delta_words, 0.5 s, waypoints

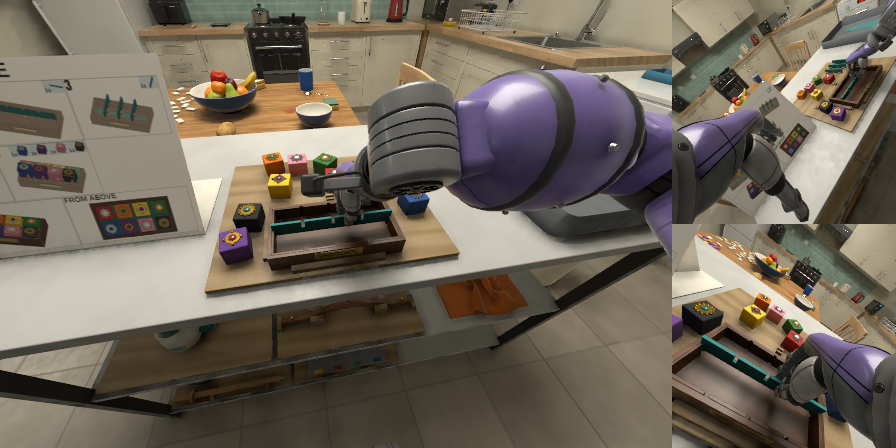R 21 275 282, -4 100 5, -16 -6 98, 0, tips 15 40 124, 24 54 126, 6 55 125, -10 38 62. L -398 58 91, 1 100 0, -26 0 -97, 96, tips 15 12 123, 21 -106 124, 4 -106 125, -13 -107 122. Base. Head -10 46. Camera 333, 0 72 69, 100 0 0

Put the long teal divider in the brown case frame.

R down 8t502516494i498491497m500492496r500500500 L right 0
